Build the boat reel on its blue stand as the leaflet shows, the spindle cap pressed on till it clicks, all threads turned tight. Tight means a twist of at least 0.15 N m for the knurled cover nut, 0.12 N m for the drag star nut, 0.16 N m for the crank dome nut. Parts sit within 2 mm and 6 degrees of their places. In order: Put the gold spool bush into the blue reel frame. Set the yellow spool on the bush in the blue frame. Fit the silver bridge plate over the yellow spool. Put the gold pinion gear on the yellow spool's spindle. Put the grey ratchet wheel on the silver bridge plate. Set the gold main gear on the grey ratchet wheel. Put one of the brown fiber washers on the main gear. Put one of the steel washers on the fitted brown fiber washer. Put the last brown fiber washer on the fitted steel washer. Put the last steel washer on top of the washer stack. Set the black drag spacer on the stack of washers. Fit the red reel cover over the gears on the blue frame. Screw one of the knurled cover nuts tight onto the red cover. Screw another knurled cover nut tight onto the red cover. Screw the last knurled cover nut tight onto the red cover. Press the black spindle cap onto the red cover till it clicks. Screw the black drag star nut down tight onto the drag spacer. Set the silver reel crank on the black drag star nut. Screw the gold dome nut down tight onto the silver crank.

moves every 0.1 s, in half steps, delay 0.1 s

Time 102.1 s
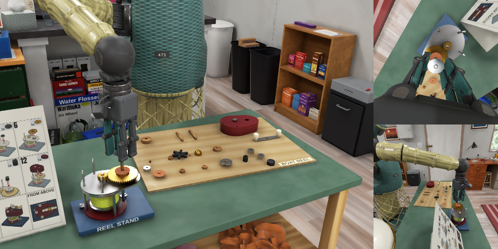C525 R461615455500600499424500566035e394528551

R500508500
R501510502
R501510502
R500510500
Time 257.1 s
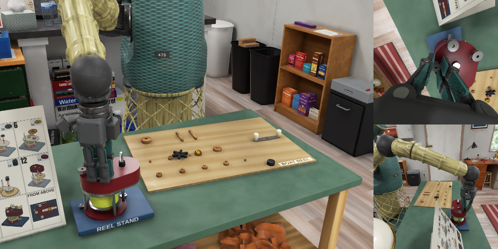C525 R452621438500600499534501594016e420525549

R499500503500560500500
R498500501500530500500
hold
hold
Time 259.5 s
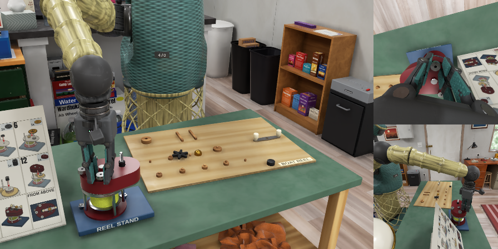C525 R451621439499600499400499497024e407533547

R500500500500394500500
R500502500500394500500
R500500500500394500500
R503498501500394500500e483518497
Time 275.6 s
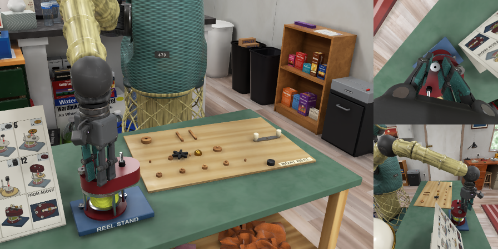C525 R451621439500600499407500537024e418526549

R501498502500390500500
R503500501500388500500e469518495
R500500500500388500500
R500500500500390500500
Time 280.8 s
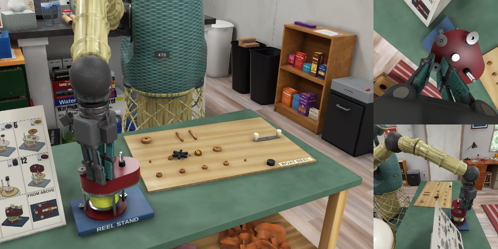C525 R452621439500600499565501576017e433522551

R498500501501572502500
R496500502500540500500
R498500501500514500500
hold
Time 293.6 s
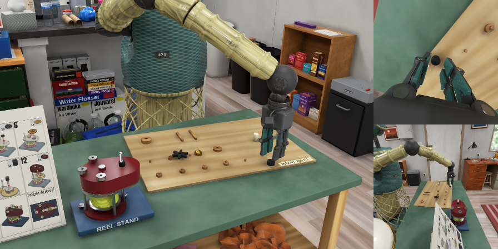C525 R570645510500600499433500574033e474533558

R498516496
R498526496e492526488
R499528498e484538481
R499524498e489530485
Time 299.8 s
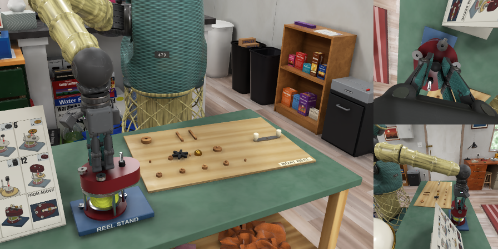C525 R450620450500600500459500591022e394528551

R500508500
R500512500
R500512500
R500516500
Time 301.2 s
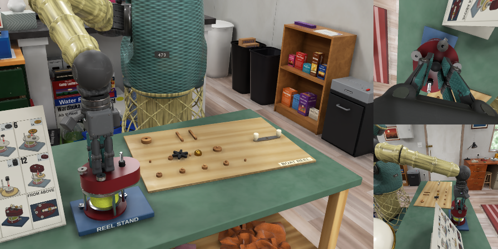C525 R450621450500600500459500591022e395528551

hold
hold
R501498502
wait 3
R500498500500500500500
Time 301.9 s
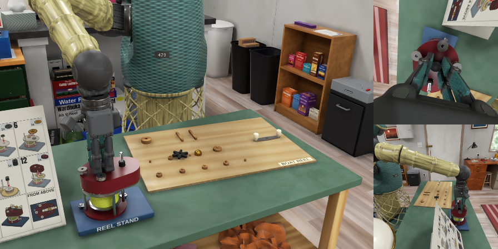C525 R450621450500600499459500591022e395528551

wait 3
R501498502500500500510
R500498500500500500508
hold
hold
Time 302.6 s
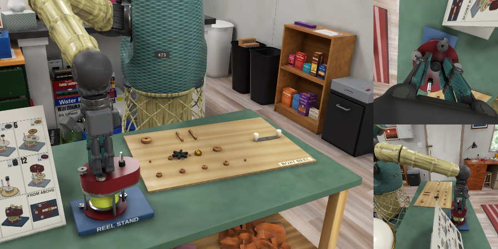C525 R450621450500600499459501591030e395528551

R501498502
R501484502
R503464501498496501500
R504438503498484501500
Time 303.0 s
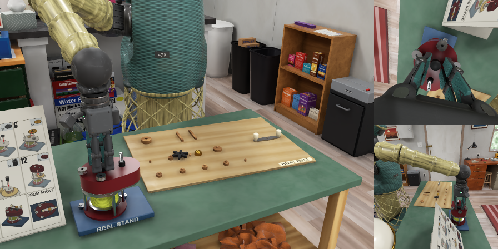C525 R450617450500600499458501591030e395526552

R508424512500466500504e491472513
R523428535500442500500e480468518
R540450561501422502506e475470521
R550480578501414502500e471478518
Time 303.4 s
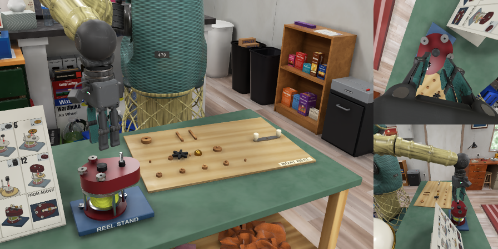C525 R455603457500600499426501568037e391519556

R555506584503412501503e473490513
R555524584502412499500e475498508
R555532583502414499504e479506503
R555538583502414499500e484514499
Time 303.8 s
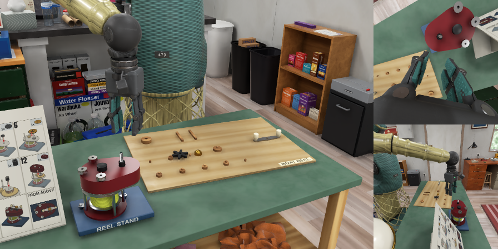C525 R466607475500600499400500509044e386517558

R554542581502412499503e487520495
R553544579502412499500e489522492
R551546580500414500503e495524489
R553546579500414500500e501524488
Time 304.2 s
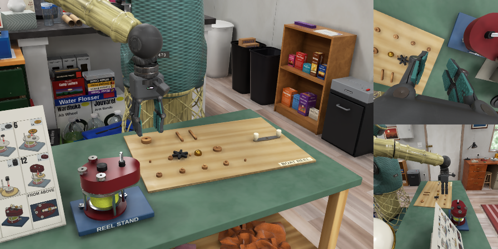C525 R477615489500600499412499453048e384520558

R553546579502414499503e505528487
R550548578503412501500e509532482
R549552574500414500503e513536481
R547558571500414500500e519536480
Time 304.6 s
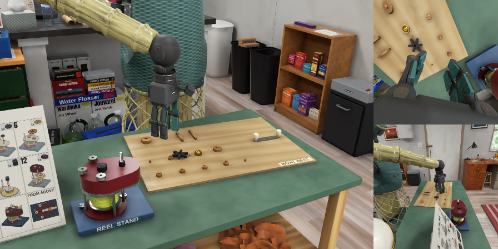C525 R488625506500600499458499409054e385526555

R542564566502414499503e519540480
R535568554502420499500e518546478
R528568540502430499500e517548479
R516554524500448500500e513536485
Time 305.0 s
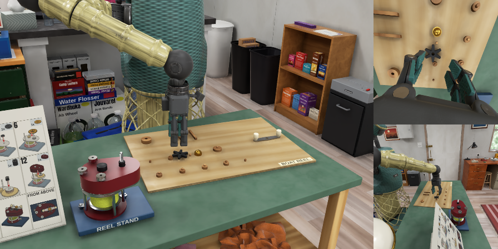C525 R496640519500600499518499402058e389534550

R505534511500468500500e503526492
R501514502e496512497
hold
R500500500500500500500
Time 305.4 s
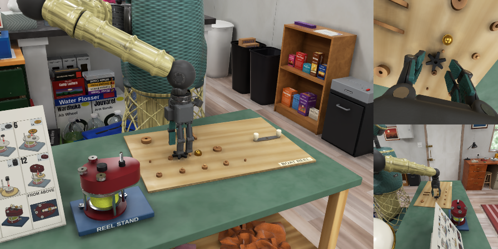C525 R498646521500600499538499407058e391540548

hold
hold
R500508500
R500516500
R503524501
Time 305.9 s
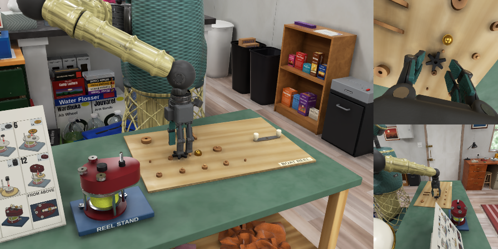C525 R498647521500600499538499407058e391540548

R502528499
R500522500
R501514502
hold
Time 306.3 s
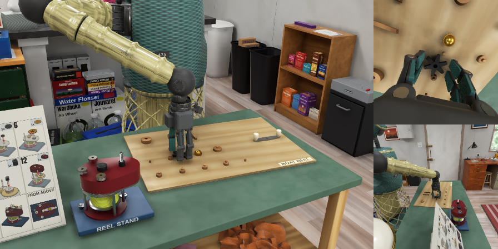C525 R498652521500600500538500407058e392543547

hold
R500500500500500500480
hold
hold
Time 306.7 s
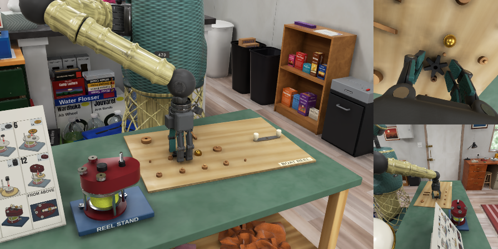C525 R498653521500600499538499407057e392543547

hold
hold
hold
R500488500e492500502
R500472500
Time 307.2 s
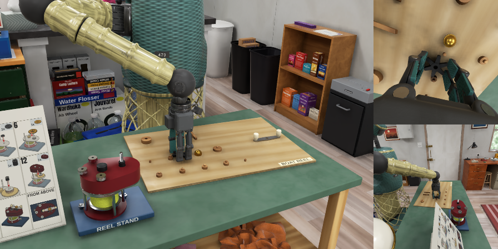C525 R498653521500600500538500407048e392543547

R497448495500492500500
R493428486500482500500e480470514
R482416467500472500500e472474516
R471420447500468500500e469480515
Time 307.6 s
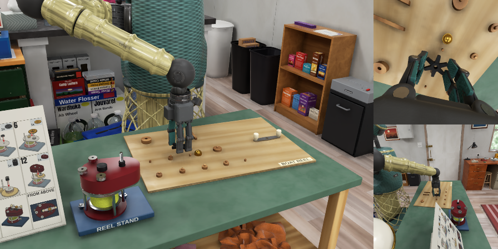C525 R497642520500600499544499410048e389539549

R466424432500466500500e471484514
R462434429501466502500e474494510
R460440426501466502500
R459444422498466501500
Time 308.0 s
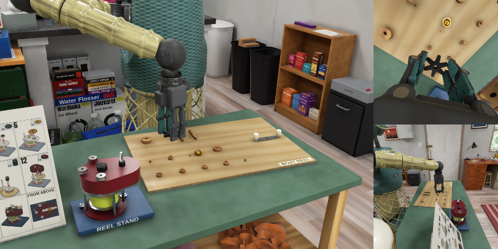C525 R490626507500600500565500424048e383536552

R458444420498466501500e486500504
R458444420498464501500
R457448419500464500500
R456450417500466500500e502502499
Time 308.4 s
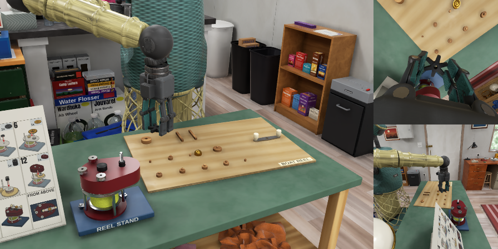C525 R480614490500600500582500443048e380535553

R456454417498466501500e506508495
R455460415498466501500e512510492
R454470413498466501500e517512490
R456486412498466501500e523518487
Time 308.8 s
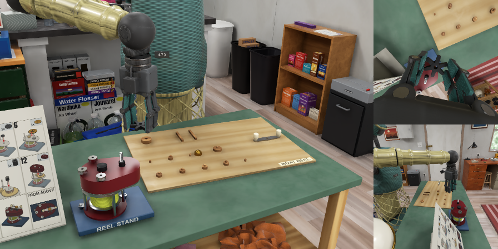C525 R470604472500600500594500466048e381537552

R463516427498468501500e520528486
R473542447498472501500e514534487
R486546471496480502500e506530490
R495534489496488502500
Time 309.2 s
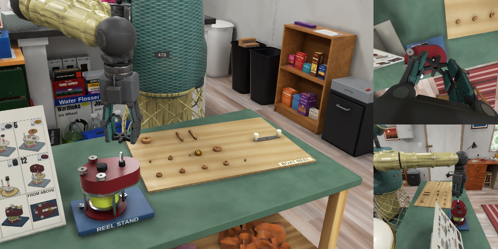C525 R461608455500600500600500490048e386544548

R502516499498494501500
R503504501
hold
hold
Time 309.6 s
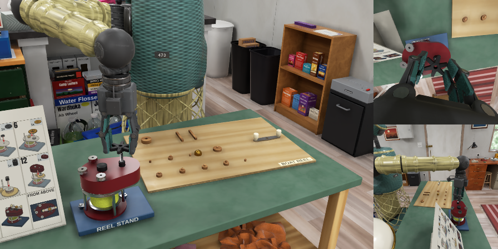C525 R461611455499600499600500495048e385545548

hold
R501500502
R502504504
R501506502
R500506500
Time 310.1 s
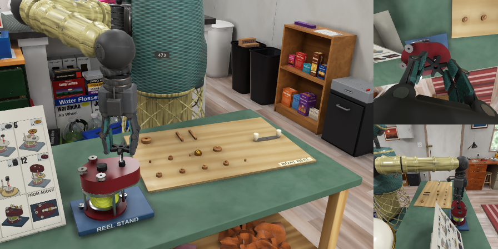C525 R461612455499600499600500494048e385545548

R500504500
R501504502
R501504502
R500504500
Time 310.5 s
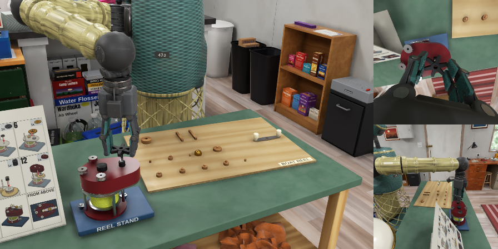C525 R461613455499600499600500494048e385546548

R500504500
R500504500
R501506502
R501508502
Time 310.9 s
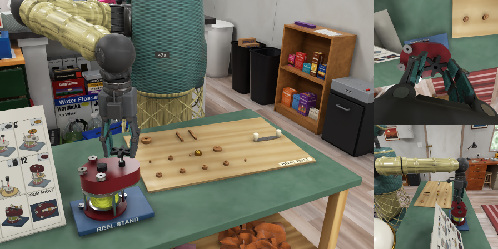C525 R461614455500600499600500494048e385546548

R500510500
R500508500
R500508500
R501508502
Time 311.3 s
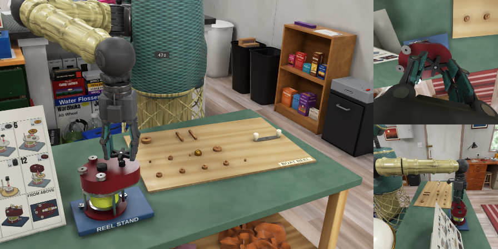C525 R461616455499600499600501494048e385547548

R501508502
R500508500
R500508500
R500498500
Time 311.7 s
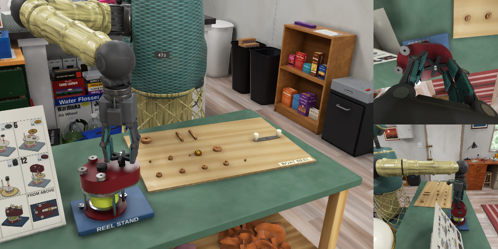C525 R461617455500600499600500494048e385547548

hold
hold
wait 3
R501500502500516500500
R500500500500536500500
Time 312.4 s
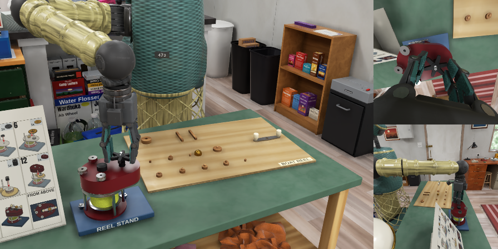C525 R461617455500600499600500490048e385547548

R500500500500566500500e503492501
R500500500499592498500
R500500500499604498500e504484503
R500500500500606500500
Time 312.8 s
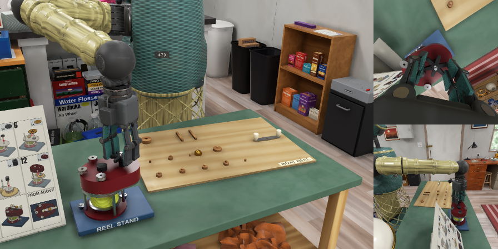C525 R461617455500600499576500435048e386544548

R500500500499606498500e504486503
R501500502499606498500
R499500503499608498500e504482503
R499500503499608498500
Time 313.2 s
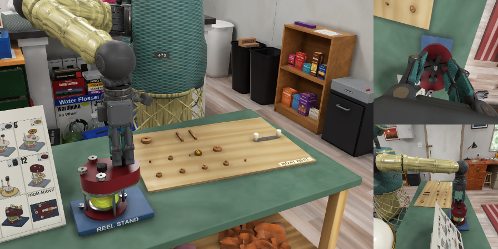C525 R461617455500600499517499401048e387541549

R499500503500606500500e506482504
R499500503500606500500
R499500503500606500500e509480505
R499500503500606500500
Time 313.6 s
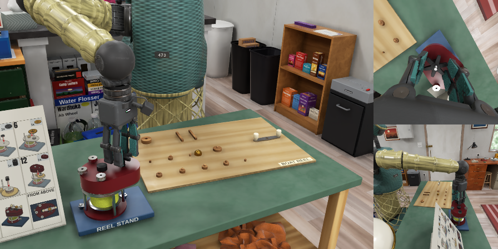C525 R461617455500600499441499419048e389537549

R500500504500608500500e511478504
R500500504500608500500
R500500504500606500500e513476505
R500500504500606500500
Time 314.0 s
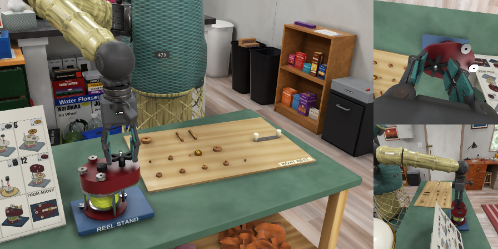C525 R461617455500600499401500486048e392532550

R500500504502606499500e516478506
R500500504500606500500
R500500504500606500500e519476507
R500500504502608499500
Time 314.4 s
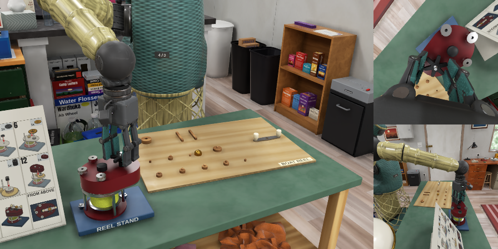C525 R461617455499600499427500568048e397526552

R500500504502608499500e521474508
R502500504500606500500
R502500504500606500500e526474508
R502500504500604500500
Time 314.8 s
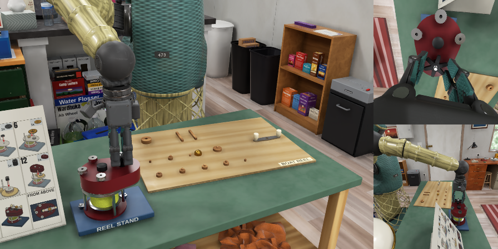C525 R461617455499600499487501599048e402521553

R502500504500590500500e523480507
R502500504500570500500
R501500502500540500500
R501500502500514500500
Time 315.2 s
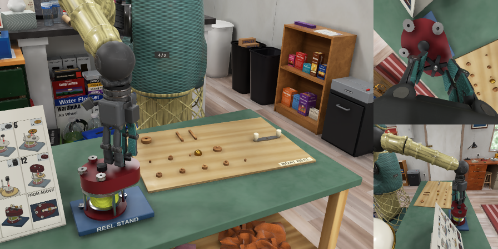C525 R461617455499600499546501589048e407517554

hold
hold
R501500502500500500511
hold
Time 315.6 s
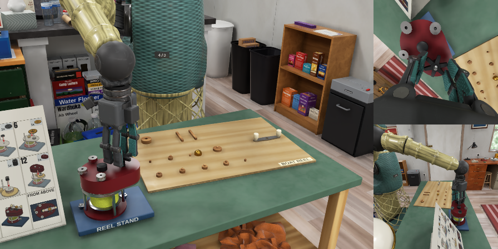C525 R461617455499600500549501587050e407517554

hold
hold
R500498500500490500500
R500500500500476500500
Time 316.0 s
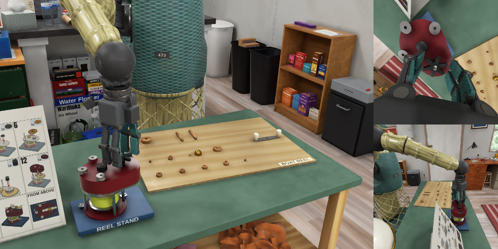C525 R461617455500600500548501588059e407517554

R500500500500450500500
R501500502500418500500e471522494
R501498502500396500500
R500500500500390500500e465530492
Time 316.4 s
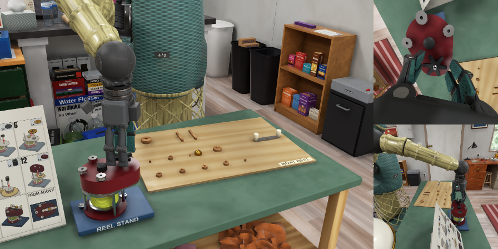C525 R461617455499600499493501600059e402520553

R502500499500390500500
R502500499500390500500
R500500500500390500500e474528492
R503498501500388500500
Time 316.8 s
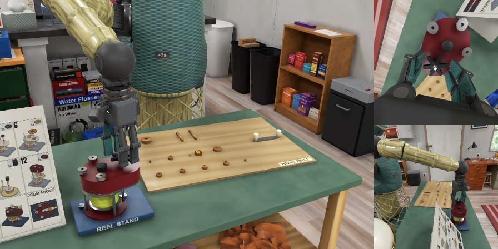C525 R461617455500600499429500570059e398524552

R500500500500390500500e477530493
R503500501500392500500
R501500502500394500500e482524495
R500500500500396500500
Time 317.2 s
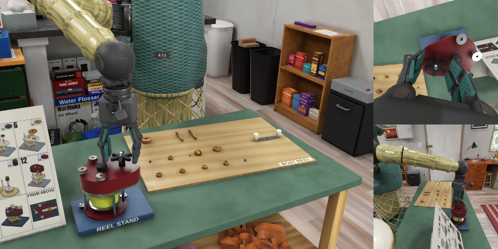C525 R461617455500600499401500487059e392532550

R500500500500396500500e484526494
R503500501500394500500
R500500500498394501500e487524495
R500498500498394501500
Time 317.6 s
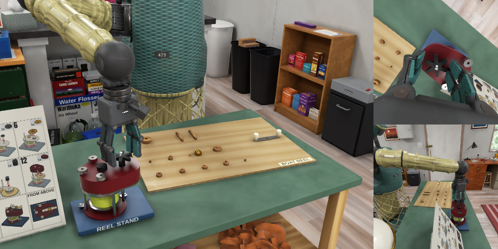C525 R461617455500600499439499420059e389536550

R501500502500396500500e489522496
R500500500501396502500
R502500499500394500500e491522495
R503498501500394500500
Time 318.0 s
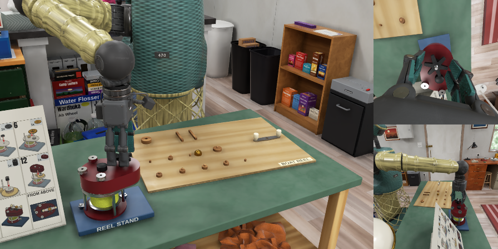C525 R461617455500600499503499400059e388540549

R501500502500396500500e492520497
R500498500498394501500
R500500500500394500500e492520497
R500500500500396500500
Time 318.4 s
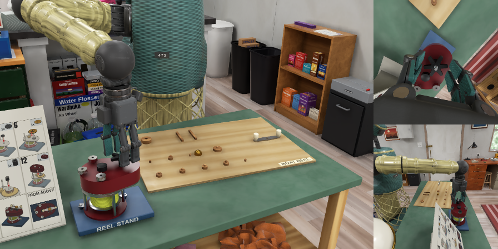C525 R461617455500600499573499432059e386544548

R500502500500396500500e494520496
R500498500498414501500
R501500502500442500500
R503500501500470500500
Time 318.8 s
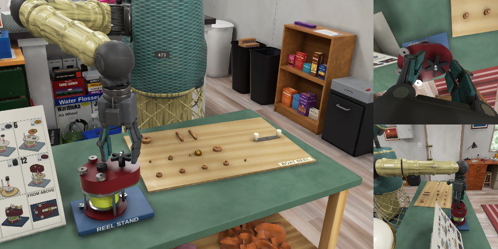C525 R461617455500600499600500497059e385547548

hold
R500498500500498500500
R500498500500500500479
hold
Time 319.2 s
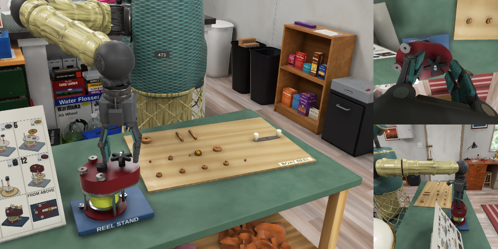C525 R461617455500600499600500502059e385547548

hold
hold
R501500502500502500500
R501500502500530500500e500500500
R501500502500570500500
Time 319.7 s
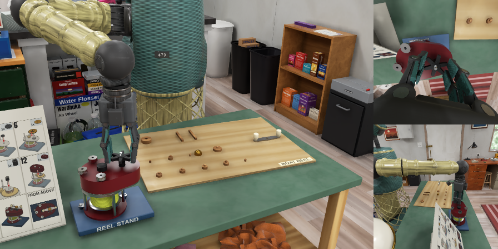C525 R461617455500600499600500499048e385547548

R501500502500596500500e503492501
R501500502500602500500
R501500502500602500500
R501500502500602500500e507486501
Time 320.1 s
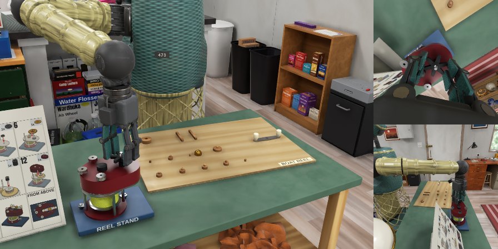C525 R461617455500600499582499443048e386545548

R501500502500604500500
R501500502499604498500e504484503
R499500503499606498500
R499500503499608498500e505482502
